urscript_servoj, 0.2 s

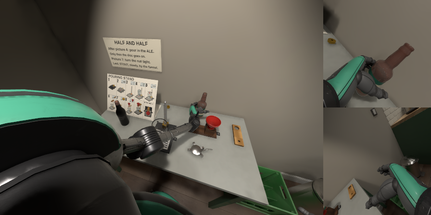R joints -36 40 8 110 41 3 75, 421 -333 127, 66 67 -33, 71 -71 -1, 96, tips 15 -11 124, 21 104 125, 4 104 126, -12 105 122, -28 103 103. L joints 38 3 -31 37 99 33 14, 715 180 83, 90 -35 -25, -36 -93 2, 90, tips 15 5 124, 21 -99 125, 4 -100 125, -12 -100 122, -28 -100 105. Torso joints 322. Base. Head 37 41. Camera 90 51 634, 57 46 -69, 61 -79 -3
servoj([-0.6223, 0.6932, 0.1446, 1.9150, 0.7150, 0.0454, 1.3146]) # right
rq_move(0) # right
set_thumb([0.015, -0.011, 0.124]) # right
set_index([0.021, 0.104, 0.125]) # right
set_middle([0.004, 0.104, 0.126]) # right
set_ring([-0.012, 0.105, 0.122]) # right
set_little([-0.028, 0.103, 0.103]) # right
servoj([0.6619, 0.0572, -0.5355, 0.6389, 1.7238, 0.5767, 0.2474]) # left
rq_move(16) # left
set_thumb([0.015, 0.005, 0.124]) # left
set_index([0.021, -0.099, 0.125]) # left
set_middle([0.004, -0.100, 0.125]) # left
set_ring([-0.012, -0.100, 0.122]) # left
set_little([-0.028, -0.100, 0.105]) # left
set_torso([0.322])
set_base([0.000, 0.000, 0.0000])
set_head([0.6522, 0.7136])

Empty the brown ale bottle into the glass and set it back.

servoj([-0.6225, 0.6942, 0.1443, 1.9147, 0.7153, 0.0462, 1.3151]) # right
set_thumb([0.015, -0.011, 0.123]) # right
servoj([0.6700, 0.0497, -0.5352, 0.6235, 1.7226, 0.5844, 0.2449]) # left
rq_move(17) # left
set_thumb([0.015, 0.006, 0.124]) # left
set_middle([0.004, -0.099, 0.125]) # left
set_little([-0.028, -0.099, 0.105]) # left
set_base([0.000, 0.000, -0.0002])
